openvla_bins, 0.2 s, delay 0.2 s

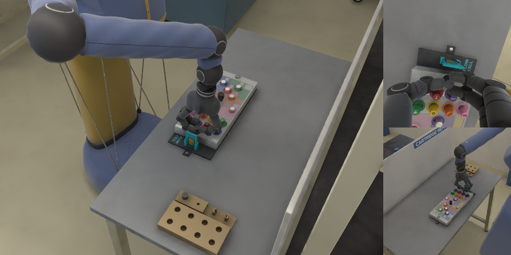R 20 9 1363, -12 65 75, -93 -34 14, 6, tips 0 -15 158, 15 13 160, -15 13 160. Base. Camera 1916, 1 -68 -74

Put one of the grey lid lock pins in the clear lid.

128 131 132 128 128 128 0 128 129 128 128 128 128 128 128 128 128 128 128
